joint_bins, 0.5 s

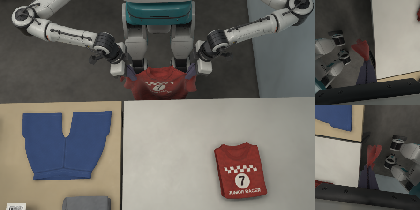R joints 83 53 -84 127 87 -74 -17, 378 -114 133, 9 31 -95, -100 1 -9, 3. L joints 93 53 -95 127 90 -68 -16, 377 118 133, 9 -30 -95, 100 2 9, 3. Torso joints 342. Base. Camera 848 -12 1246, -29 0 -96, 2 100 -1

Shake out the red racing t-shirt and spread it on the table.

121 106 122 69 139 132 88 2 112 107 128 69 142 131 85 1 129 128 128 128
